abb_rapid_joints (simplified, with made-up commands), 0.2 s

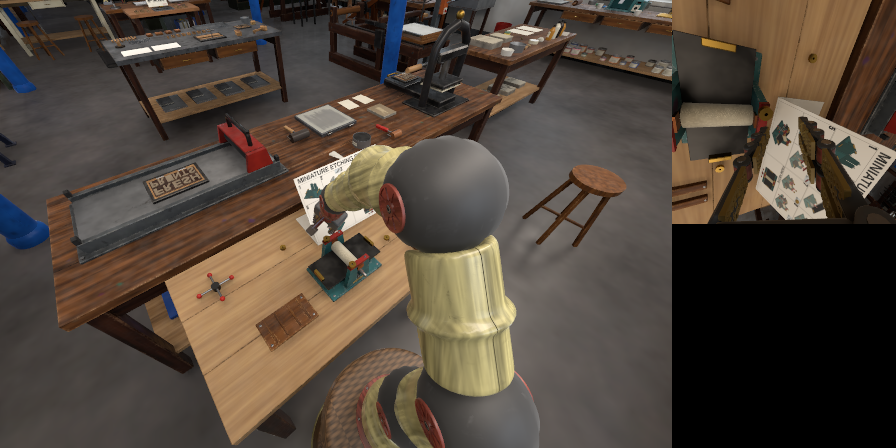R joints 10 -7 38 106 -2 15 58, 591 -104 211, 46 -9 -88, 83 40 39, 43. Torso joints 269. Base. Head -29 48. Camera 44 153 898, 58 -32 -75, -48 -88 0
MoveAbsJ [10.4,-6.6,37.8,105.9,-1.6,14.8,58.5], v10, fine, tool0;
g_MoveTo 43.1;
Set_torso [268.7];
Set_base [0.0,0.0,0.0];
Set_head [-28.7,48.3];

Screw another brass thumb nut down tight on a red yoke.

MoveAbsJ [8.4,-3.2,37.6,102.5,-0.1,13.9,49.9], v200, fine, tool0;
Set_base [0.1,0.1,0.0];
